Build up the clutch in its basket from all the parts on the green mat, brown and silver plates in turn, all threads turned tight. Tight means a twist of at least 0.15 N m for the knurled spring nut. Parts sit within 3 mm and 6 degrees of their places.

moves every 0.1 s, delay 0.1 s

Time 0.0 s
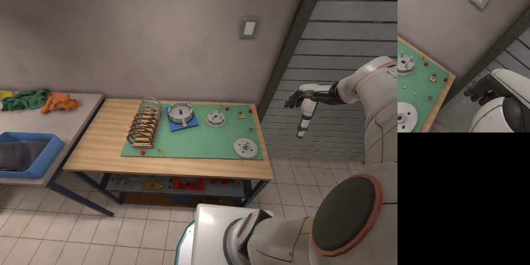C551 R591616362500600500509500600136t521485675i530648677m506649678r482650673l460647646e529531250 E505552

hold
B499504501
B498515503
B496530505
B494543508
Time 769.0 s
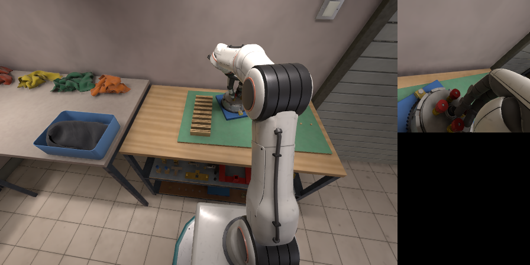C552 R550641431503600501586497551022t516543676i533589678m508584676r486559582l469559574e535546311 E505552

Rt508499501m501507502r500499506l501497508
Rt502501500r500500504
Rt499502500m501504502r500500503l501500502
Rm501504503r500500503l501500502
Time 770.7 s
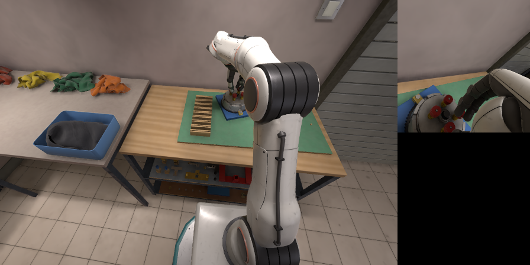C552 R548628430503600501586497551024t521544676i534588678m509591678r486557593l469555585e535543307 E505552

R483470489
R485474490
R489481493
R494488496
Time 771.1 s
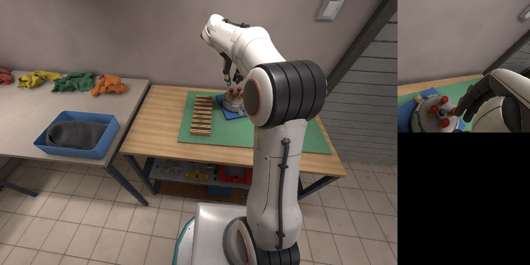C552 R540614425503600502586497551023t521544676i534588678m509589678r486557593l469555585e533540301 E505552

R498495498
hold
hold
hold
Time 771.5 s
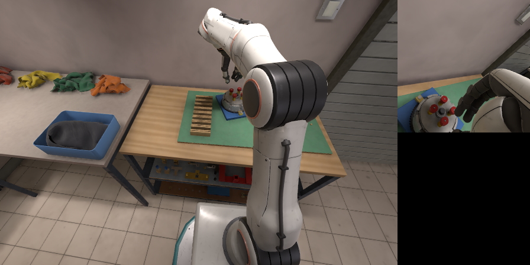C552 R539612425503600501586497551023t521544676i534588678m509589678r486557593l469555585e533540301 E505552

hold
hold
hold
hold
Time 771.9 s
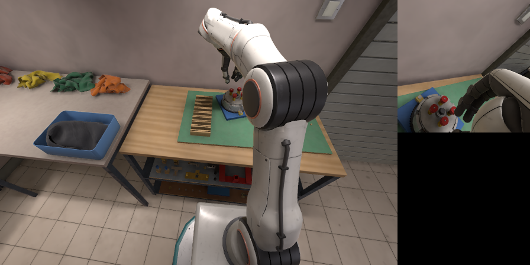C552 R539612425503600501586497551023t521544676i534588678m509589678r486557593l469555585e533540301 E505552

hold
hold
hold
hold
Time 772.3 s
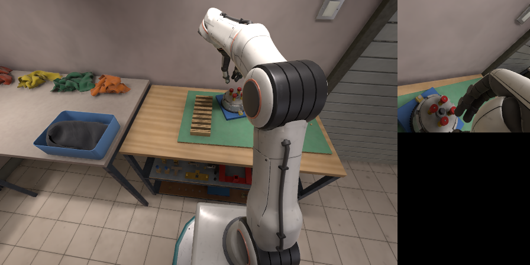C552 R539612425503600501586497551023t521544676i534588678m509589678r486557593l469555585e533540301 E505552

done
